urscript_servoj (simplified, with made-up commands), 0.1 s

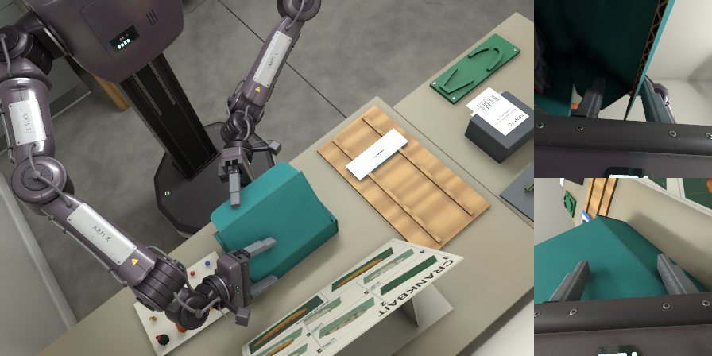R joints 81 29 -104 42 -36 61 -74, 668 -133 107, 6 85 -52, 40 -49 -77, 85. L joints 53 26 -103 97 48 -18 -43, 551 -102 163, 78 -62 9, -10 1 99, 46. Torso joints 761. Base. Camera 985 -203 1067, -43 18 -88, 67 72 -17
right: servoj([1.4150, 0.5001, -1.8193, 0.7245, -0.6330, 1.0664, -1.2837])
right: rq_move(59)
left: servoj([0.9299, 0.4614, -1.7911, 1.6866, 0.8304, -0.3098, -0.7564])
left: rq_move(149)
set_torso([0.761])
set_base([0.000, 0.000, 0.0000])

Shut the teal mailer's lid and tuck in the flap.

right: servoj([1.4161, 0.4973, -1.8282, 0.7224, -0.6233, 1.0776, -1.2989])
left: servoj([0.9484, 0.5068, -1.7478, 1.7687, 0.6724, -0.4344, -0.6429])
left: rq_move(151)
set_base([0.000, 0.000, -0.0001])
